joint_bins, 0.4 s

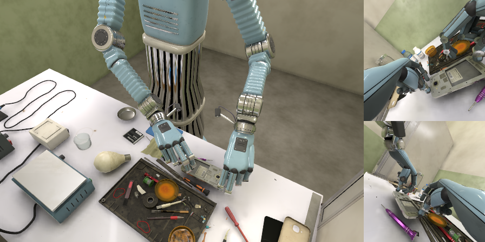R joints 41 0 -85 57 -89 -22 147, 411 302 56, 16 50 -85, 54 68 50, 34, tips 16 64 127, 25 115 127, 6 115 127, -9 63 72, -20 61 63. L joints -18 29 13 102 26 -40 7, 390 439 44, 0 1 -100, -97 -24 0, 20, tips 17 -73 127, 26 -109 128, 7 -109 127, -9 -63 71, -21 -60 63. Torso joints 482. Camera 771 489 679, -60 -34 -72, -52 86 2

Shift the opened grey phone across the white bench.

144 142 104 140 103 128 172 45 128 128 128 128 128 128 128 128 128 128 128 128 128 128 128 111 95 138 155 90 117 146 44 128 128 128 128 128 128 128 128 128 128 128 128 128 128 128 128
